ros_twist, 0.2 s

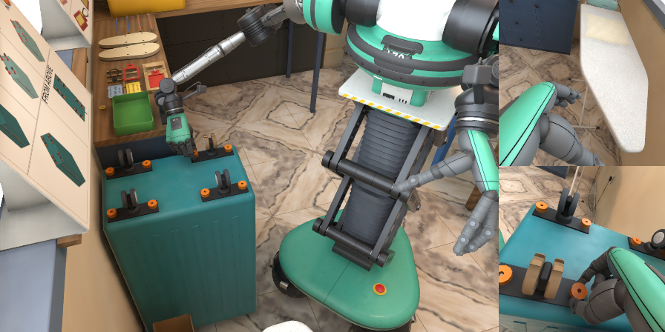R 289 -502 731, -16 18 -97, 76 64 -1, 9, tips 16 29 124, 15 63 125, 6 43 72, -10 40 63, -21 39 57. L 483 211 1110, 59 -40 -70, -36 -91 21, 96, tips 15 12 123, 21 -106 124, 4 -106 125, -13 -107 122, -28 -104 102. Base. Camera 944 231 1568, -58 -45 -68, -60 80 -2

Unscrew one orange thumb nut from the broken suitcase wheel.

right_twist: {linear: {x: -0.001, y: 0.000, z: 0.002}, angular: {x: 0.00, y: -0.03, z: 2.22}}
right_gripper: {position: 0.000}
right_thumb: {thumb_x: 0.000, thumb_y: 0.000, thumb_z: 0.000}
right_index: {index_x: 0.000, index_y: 0.000, index_z: 0.000}
right_middle: {middle_x: 0.000, middle_y: 0.001, middle_z: -0.012}
right_ring: {ring_x: 0.000, ring_y: -0.001, ring_z: -0.013}
right_little: {little_x: 0.002, little_y: 0.003, little_z: -0.006}
left_twist: {linear: {x: 0.000, y: 0.000, z: 0.000}, angular: {x: 0.00, y: 0.00, z: 0.00}}
left_gripper: {position: 0.096}
left_thumb: {thumb_x: 0.000, thumb_y: 0.000, thumb_z: 0.000}
left_index: {index_x: 0.000, index_y: 0.000, index_z: 0.000}
left_middle: {middle_x: 0.000, middle_y: 0.000, middle_z: 0.000}
left_ring: {ring_x: 0.000, ring_y: 0.000, ring_z: 0.000}
left_little: {little_x: 0.000, little_y: 0.000, little_z: 0.000}
cmd_vel: {linear: {x: 0.000, y: 0.000}, angular: {z: 0.00}}
